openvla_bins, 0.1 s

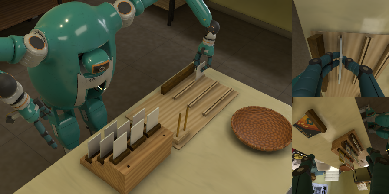R -318 108 1301, 41 60 68, -31 -61 73, 126, tips 0 -75 146, 12 74 147, -12 74 147. L 292 -150 2069, -17 85 51, 77 44 -47, 0, tips 0 8 146, 12 -9 147, -12 -9 147. Base. Camera 2025, 5 -77 -64

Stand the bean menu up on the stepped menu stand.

128 128 128 128 128 128 255 128 128 128 128 128 128 128 128 128 128 126 126 128 128 128 0 128 126 127 128 130 127 128 130 127 128 128 128
